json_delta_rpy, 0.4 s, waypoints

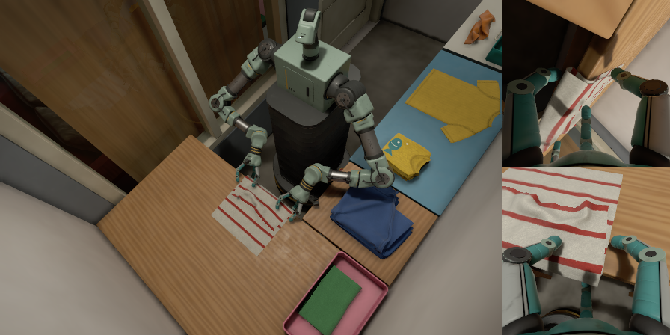R 502 -21 782, 78 27 -56, 1 -91 -42, 84, tips 0 -50 146, 43 25 147, -43 25 146. L 499 240 783, 82 -6 -57, 34 84 41, 83, tips 0 50 147, 43 -25 147, -43 -25 147. Base. Camera 808 612 2204, -23 -42 -88, -68 72 -16

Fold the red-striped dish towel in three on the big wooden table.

{"right": {"position": {"x": 4.6, "y": 0.2, "z": 14.6}, "rotation": {"roll": -0.3, "pitch": 0.3, "yaw": 0.6}, "grip": 0.60, "thumb": {"thumb_x": 0.0, "thumb_y": -0.7, "thumb_z": -0.3}, "index": {"index_x": 0.3, "index_y": 0.3, "index_z": 0.0}, "middle": {"middle_x": -0.3, "middle_y": 0.3, "middle_z": 0.0}}, "left": {"position": {"x": 2.3, "y": 0.5, "z": 12.5}, "rotation": {"roll": -0.1, "pitch": 0.5, "yaw": 0.4}, "grip": 0.58, "thumb": {"thumb_x": 0.0, "thumb_y": 0.2, "thumb_z": 0.0}, "index": {"index_x": -0.1, "index_y": 0.2, "index_z": 0.0}, "middle": {"middle_x": -0.3, "middle_y": -0.3, "middle_z": 0.0}}, "base": {"forward": -0.4, "left": 0.0, "turn_left": 0.0}}
